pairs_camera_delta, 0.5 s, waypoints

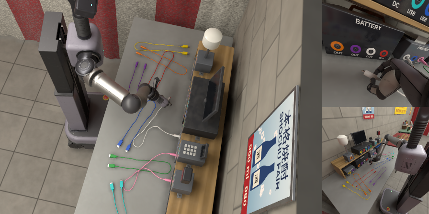R 38 -32 1982, 28 6 96, 72 66 -24, 3, tips 14 28 90, 15 48 92, 5 38 53, -8 35 48. Base. Camera 1816, 7 -42 -91

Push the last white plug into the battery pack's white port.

position x=+2 y=-5 z=-24 rotation rx=-4.0 ry=+21.3 rz=+48.8 grip=-3 thumb thumb_x=+1 thumb_y=+11 thumb_z=-5 index index_x=+2 index_y=-11 index_z=-6 middle middle_x=+0 middle_y=+0 middle_z=+0 ring ring_x=-1 ring_y=+1 ring_z=-1
